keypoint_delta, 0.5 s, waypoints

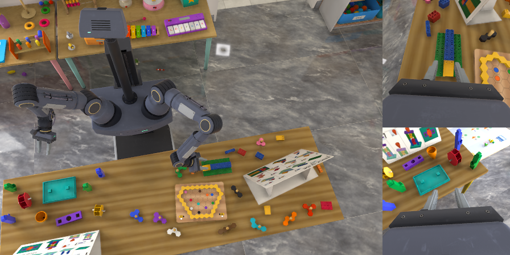R -777 1633 575, -18 68 -71, -97 0 25, 42. L 126 1756 546, 73 68 9, 13 0 -99, 42. Base. Camera 2579, 2 91 41, 100 -2 0

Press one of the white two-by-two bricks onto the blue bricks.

R500500500 L434489577475516465495515483 B500500500
